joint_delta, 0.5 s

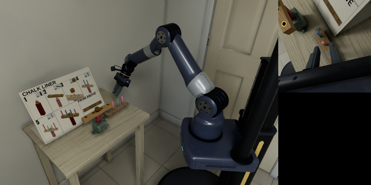R joints 42 53 71 40 57 79, 553 -286 132, 43 33 -84, 60 -80 -1, 25. Torso joints 513. Base. Camera 334 759 813, 6 -84 -54, -100 -7 0

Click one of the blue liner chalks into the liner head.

R523531492540504441500 B500500500
